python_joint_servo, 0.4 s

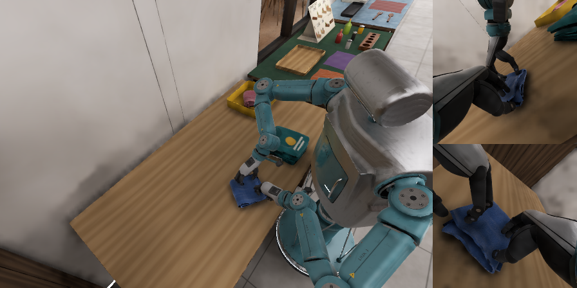R joints 83 38 -102 124 30 -68 79, 441 -75 829, -1 2 -100, 93 36 0, 44, tips 15 17 124, 21 76 125, 4 76 125. L joints 71 41 -101 133 6 -55 74, 381 14 844, 15 -25 -96, -72 64 -28, 25, tips 15 -27 124, 21 -67 126, 4 -67 125. Torso joints 264. Base. Camera 548 473 1719, 3 -66 -75, -100 4 -7
right.servo_j([1.455, 0.656, -1.782, 2.158, 0.527, -1.182, 1.387])
right.gripper.move(0.044)
right.move_thumb(0.015, 0.017, 0.124)
right.move_index(0.021, 0.076, 0.125)
right.move_middle(0.004, 0.076, 0.125)
left.servo_j([1.246, 0.714, -1.756, 2.327, 0.109, -0.957, 1.290])
left.gripper.move(0.025)
left.move_thumb(0.015, -0.027, 0.124)
left.move_index(0.021, -0.067, 0.126)
left.move_middle(0.004, -0.067, 0.125)
torso.move(0.264)
base.move(0.000, 0.000, 0.000)

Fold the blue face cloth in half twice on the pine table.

right.servo_j([1.454, 0.656, -1.783, 2.157, 0.526, -1.181, 1.387])
right.gripper.move(0.045)
right.move_thumb(0.015, 0.016, 0.124)
right.move_middle(0.004, 0.077, 0.126)
left.servo_j([1.310, 0.680, -1.768, 2.341, 0.264, -1.035, 1.248])
left.gripper.move(0.026)
